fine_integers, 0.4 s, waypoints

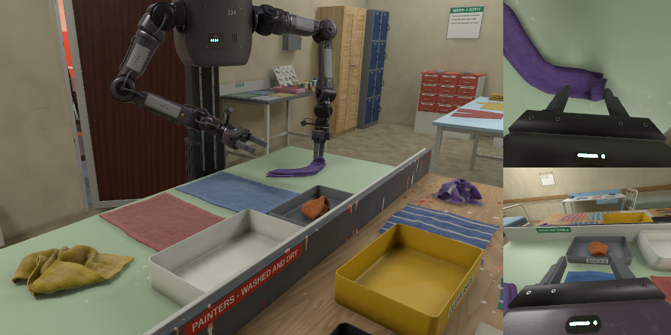R 403 0 198, 83 49 -27, 51 -86 0, 80. L 207 442 50, 9 -14 -99, -52 83 -17, 66. Base. Camera 1564 -671 562, -83 46 -31, 49 87 0
40305,49,19826,-21970,-6036,-16598,7997,20691,44194,5016,-8544,29616,-2541,6584,0,0,0

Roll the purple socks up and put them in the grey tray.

40303,56,19825,-21969,-6036,-16599,7997,20495,45167,2624,-8621,29852,-1629,6584,1,3,0
